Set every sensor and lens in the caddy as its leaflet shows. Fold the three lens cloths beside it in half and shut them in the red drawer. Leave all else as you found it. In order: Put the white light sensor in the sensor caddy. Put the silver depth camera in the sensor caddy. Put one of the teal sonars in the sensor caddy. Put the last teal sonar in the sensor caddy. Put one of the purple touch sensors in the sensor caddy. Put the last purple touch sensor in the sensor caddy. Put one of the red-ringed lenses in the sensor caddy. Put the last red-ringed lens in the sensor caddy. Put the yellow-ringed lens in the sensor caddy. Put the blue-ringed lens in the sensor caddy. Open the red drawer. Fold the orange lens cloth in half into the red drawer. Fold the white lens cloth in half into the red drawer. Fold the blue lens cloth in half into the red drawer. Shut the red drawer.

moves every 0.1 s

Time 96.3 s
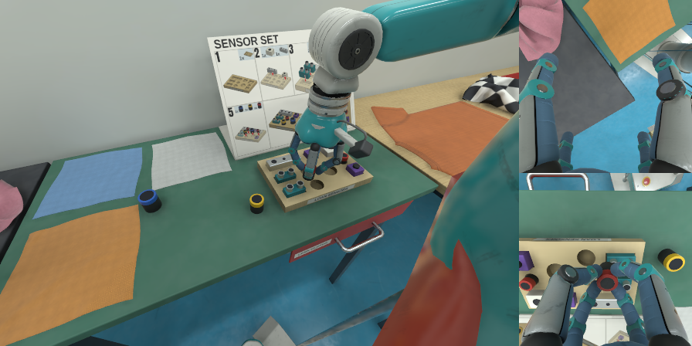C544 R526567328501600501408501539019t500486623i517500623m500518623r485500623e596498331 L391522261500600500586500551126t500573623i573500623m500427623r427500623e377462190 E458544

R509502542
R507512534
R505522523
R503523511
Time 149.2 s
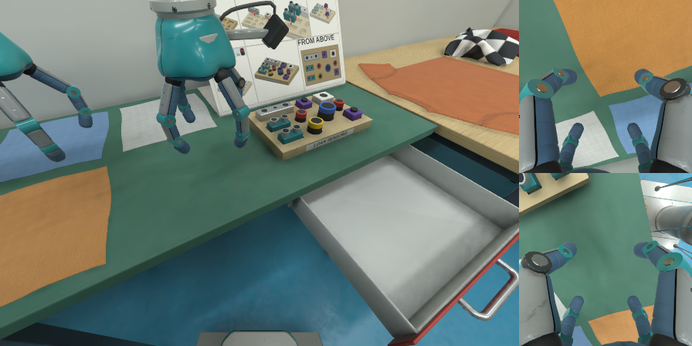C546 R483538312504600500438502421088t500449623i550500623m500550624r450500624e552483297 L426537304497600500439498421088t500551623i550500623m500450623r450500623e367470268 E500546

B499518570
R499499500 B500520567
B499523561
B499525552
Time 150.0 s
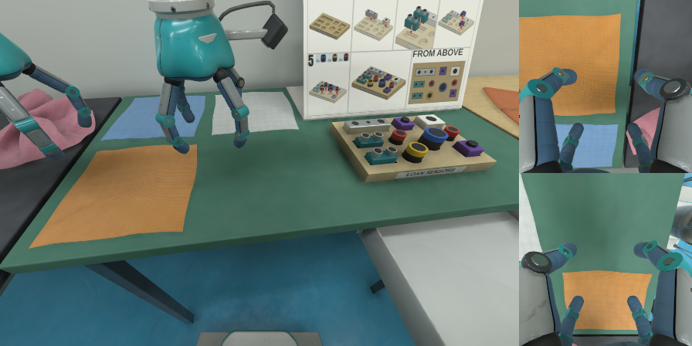C546 R483538312504600500438502421088t500449623i550500623m500550624r450500624e552483296 L426537304497600500439498421088t500551623i550500623m500450623r450500623e367470268 E500546

B496534508
R501498498 L501498499
hold
hold
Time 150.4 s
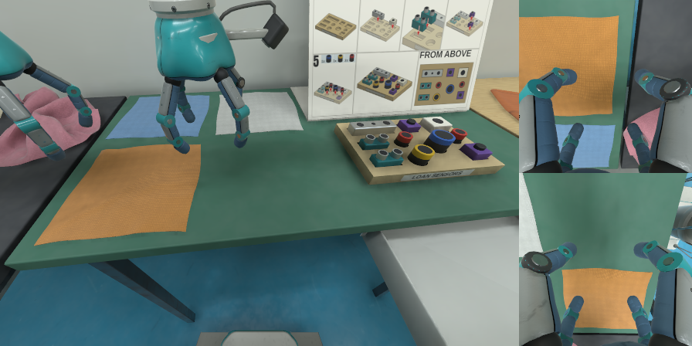C546 R483538312504600500438503421088t500449623i550500623m500550624r450500624e552483297 L427537305497600500439498421088t500551623i550500623m500450623r450500623e367470269 E500546

hold
hold
hold
hold
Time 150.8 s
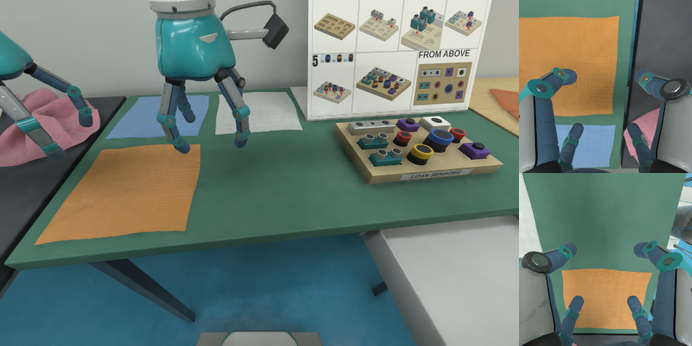C546 R483538312504600500438502421088t500449623i550500623m500550624r450500624e552483297 L427537305497600500439498421088t500551623i550500623m500450623r450500623e367470269 E500546

R499500499 L499500499 B500500500
R498502499 L498502499
R497506500 L496506501
R494507497 L491508495
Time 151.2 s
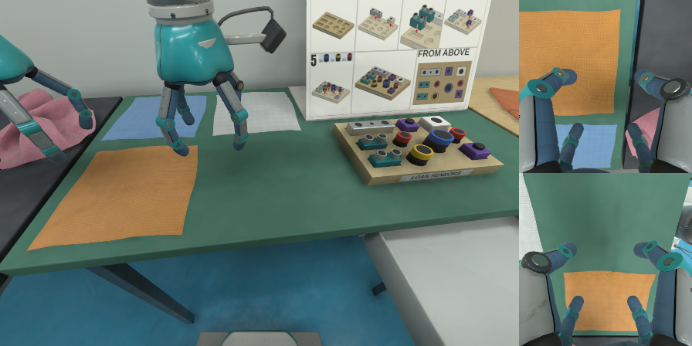C546 R482539312504600500438502421088t500449623i550500623m500550624r450500624e551484295 L426539304497600499439497421088t500551623i550500623m500450623r450500623e367471267 E500546

R491509494 L489510494
R492514498 L490513499500501500500
R493516500500501500500 L490516501
R492516498 L490516500500501500500
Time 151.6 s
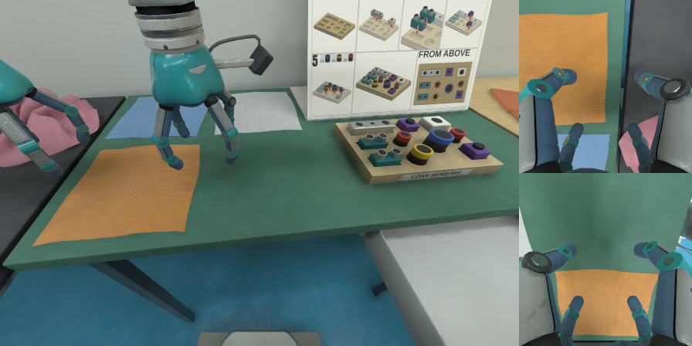C546 R479545311504600500438502422088t500449623i550500623m500550624r450500624e547487294 L421545304497600499438497422088t500551623i550500623m500450623r450500623e365473265 E500546

R493516496 L491516498
R495516497500501500500 L492516499
R497517500 L494518500
R498517499 L497518499500501500500
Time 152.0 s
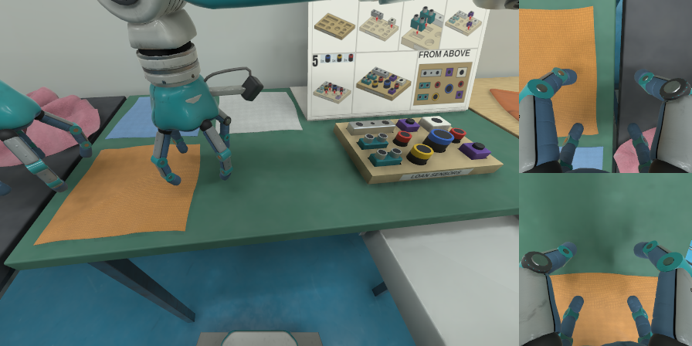C546 R477553310504600500437502422088t500449623i550500623m500550624r450500624e544491292 L418553304497600499437498422088t500551623i550500623m500450623r450500623e364476263 E500546

R499514499 L499515499
R499510499 L500511499
R500506499 L500507499
R500504499 L500504499
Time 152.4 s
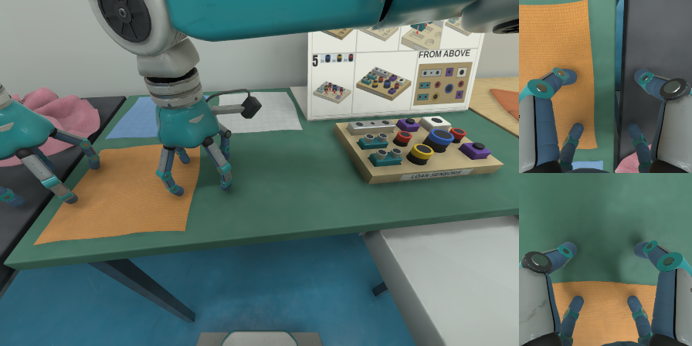C546 R476558310504600500437502422088t500449623i550500623m500550624r450500624e543493290 L417559304497600499437498423088t500551623i550500623m500450623r450500623e365479264 E500546

hold
hold
hold
R500499500 L500500500
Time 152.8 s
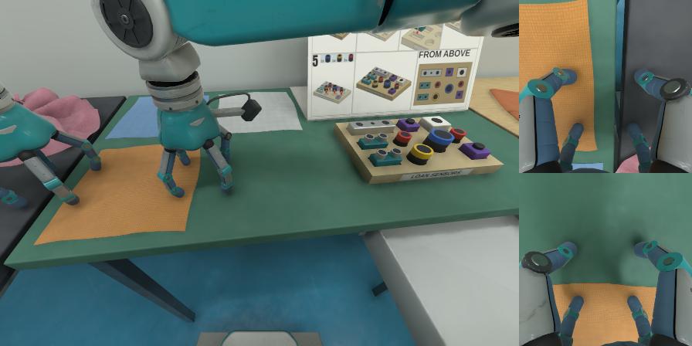C546 R476559310504600500437502422088t500449623i550500623m500550624r450500624e543494290 L417559304497600499437498423088t500551623i550500623m500450623r450500623e365479264 E500546

R500500500501500501500
R500501500 L500501499
R501501500 L500501499501500501500
hold
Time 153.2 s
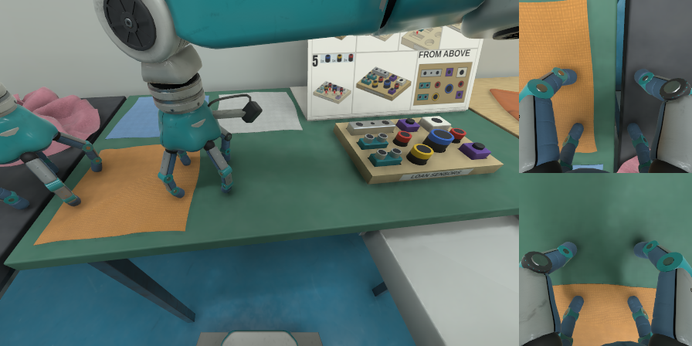C546 R476560311503600501437502422088t500449623i550500623m500551623r450500624e543494290 L417560304496600500437498423088t500551623i551500623m500450623r450500623e365480264 E500546

hold
R499501499t500505500i496500500m500497500r503500500 L501501500t500495500i496500500m500504500r504500500
R498501499t500512500i488500500m500489500r511500500 L502501500t500487500i488500500m500512500r512500500
R497501499t500512500m500488500 L503501500i487500500m500512500r512500500
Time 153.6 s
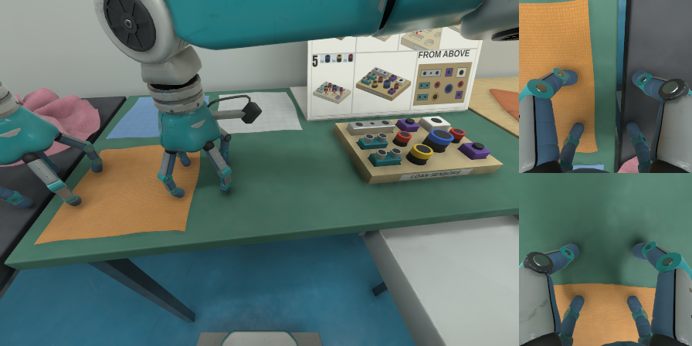C546 R476560311503600500437502422084t500452623i548500623m500550623r451500624e543494290 L417560304496600500437498423084t500548623i549500623m500451623r451500623e366480264 E500546

Rt500511500i488500500m500488500r511500500 L502501501t500489500i488500500m500512500r512500500
R498501501t500505500i495500500m500488500r512500500 L501501501t500495500i488500500m500511500r505500500
Rt500505500i494500500m500488500 L501501500t500495500i489500500m500505500r505500500
R498501500t500505499i494500499m500494499r505500499 L501501500i495500500m500505500r504500500
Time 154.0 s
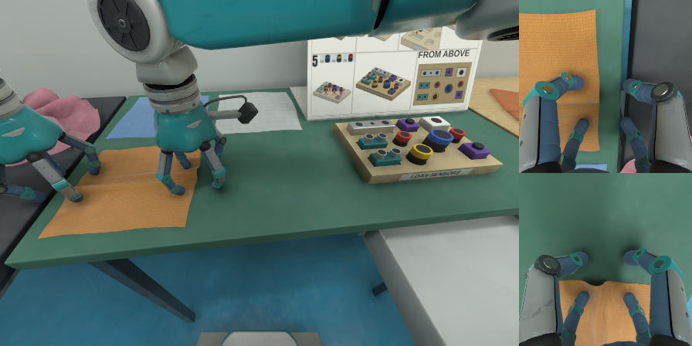C546 R475560310502600500437502422063t500465624i536500624m500541624r462500624e542494290 L419560304497600500437498423060t500535623i540500623m500461623r464500623e366481265 E500546

Rt500513496i482500495m500483496r515500495 L501501500i501500500m500506500
R498501501t500503499i496500499m500495499r505500499 L502501501i498500500m500502500
Rt500507498i490500497m500488498r513500497 L502501500t500495499i492500499m500508498r507500498
R498499500t500494502i507500502m500500502r496500502 L502501499t500499500i497500500m500504500r501500500
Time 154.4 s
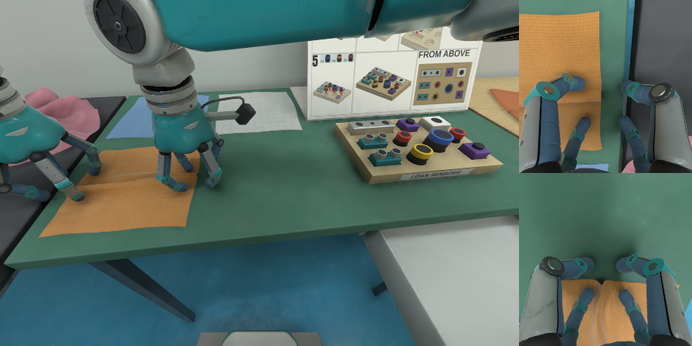C546 R474560310503600500437502422046t500473621i525500621m500532622r473500621e541494289 L420560304496600500437498423054t500532623i539500623m500465623r468500623e366481265 E500546

R497500500i507500502 L502501500t500501500i495500500
hold
Rm500504502r495500501 L501501500t500501500i496500500
R499500500m500505502r495500501 Li495500501m500499500r499500500
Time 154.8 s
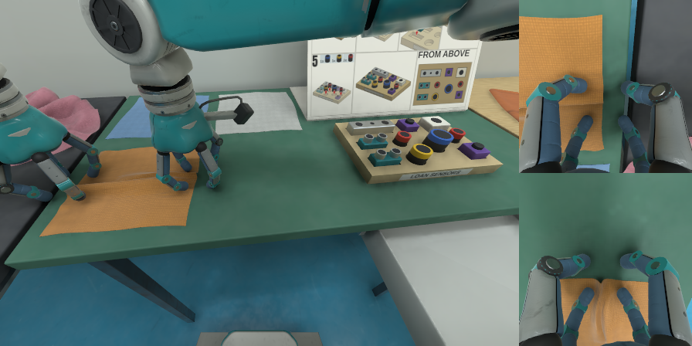C546 R473560310503600501437502422048t500468623i532500623m500529622r470500622e540494289 L420560304496600500437498423051t500533623i536500623m500468623r468500623e367481266 E500546

Rm500506502r495500501
Rm500506502r495500501 Li495500501m500498500
Rm500507502 Li495500500m500499500
Li495500500
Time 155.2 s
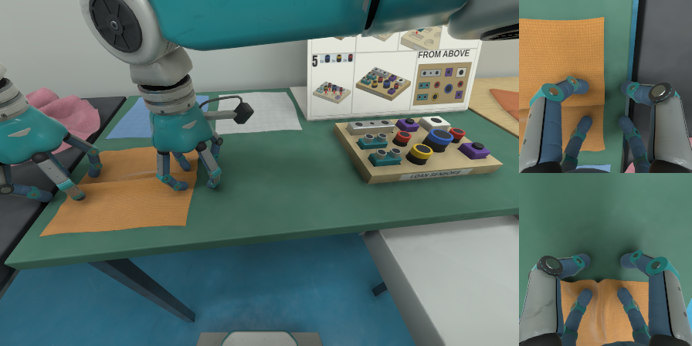C546 R473560310503600501437502422049t500468623i532500623m500530623r467500623e540494289 L421560304496600500437498423052t500533623i534500623m500467623r467500623e367481266 E500546

Rm500508502
R498501499t500505500i495500500m500497501r504500500 Lt500495500i498500500m500505500r505500500
R497501499m500496500 L500502501i499500500
R497502499t500505500i495500500m500496500r505500500 L501502501t500495500r505500500
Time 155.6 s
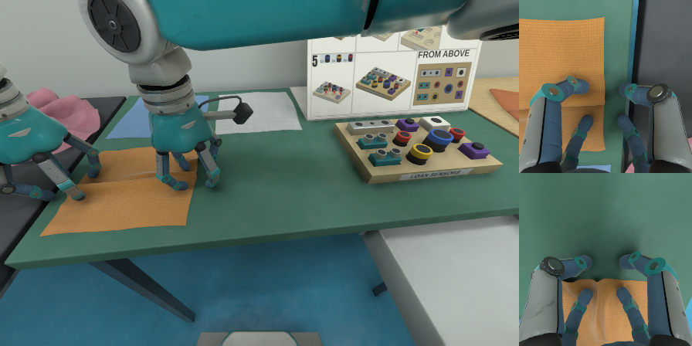C546 R473560310503600501437502422043t500471623i529500623m500528623r469500623e540494289 L421560304496600500437497423046t500529623i534500623m500470623r470500623e367481266 E500546

R497502500t500505500i495500500m500496500r505500500 L502502502t500495500m500505500r505500500
R497501500t500505500i495500500m500496500r505500500 L503502501t500495500i500500501m500505500r505500500
R497501500t500505500i495500500 Lt500495500i500500501m500505500r505500500
R497501499t500505500i495500500m500496500r504500500 L503502500t500495500i501500500m500505500r505500500
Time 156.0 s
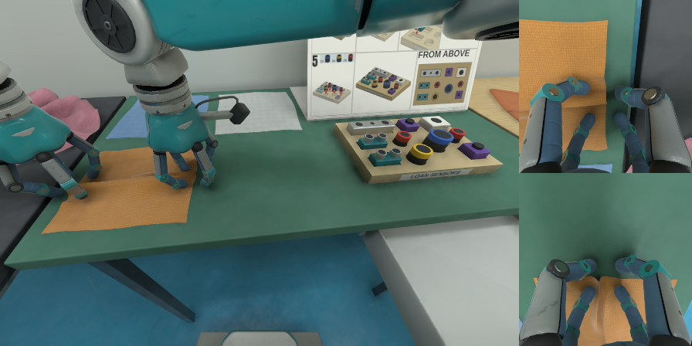C546 R472560310503600501437502422034t500477623i524500623m500524622r474500623e538494288 L421560304496600500437498423036t500523623i533500623m500473623r476500623e367482266 E500546

Rt500505500i495500500r504500501 L503502500t500495500m500505500r505500500
R498501499t500505500i495500500m500497501r504500501 L503502500t500495500m500505500r505500500
R498501499t500505500i495500500m500497501r504500500 L503502499t500495500m500505500r505500500
R498502498t500505500i495500500m500496501r505500500 L503502498t500495500m500504500r505500500
